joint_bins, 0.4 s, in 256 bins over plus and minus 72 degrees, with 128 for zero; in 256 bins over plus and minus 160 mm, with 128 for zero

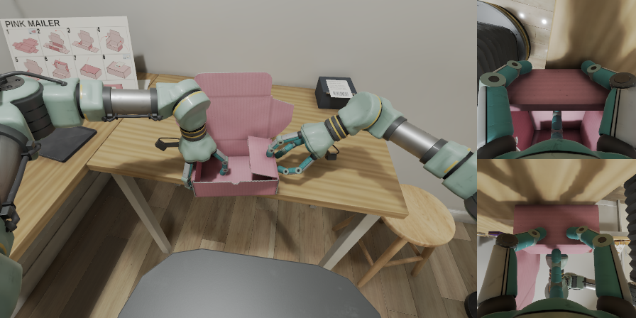R joints 68 32 -73 80 -86 77 33, 536 -35 867, -13 76 -64, -91 17 38, 39, tips 0 -27 147, 23 13 147, -25 14 147. L joints 88 36 -102 100 -121 91 78, 500 169 817, 1 -2 -100, 77 64 -1, 88, tips 0 51 147, 44 -25 147, -48 -26 147. Torso joints 307. Base. Head 8 48. Camera 103 10 1340, 66 9 -75, 14 -99 0

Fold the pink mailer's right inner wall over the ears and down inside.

148 118 108 134 104 139 153 69 128 128 128 128 128 128 128 128 128 128 128 128 128 128 128 128 122 128 121 127 119 133 127 137 131 127 128 128 128 128 128 128
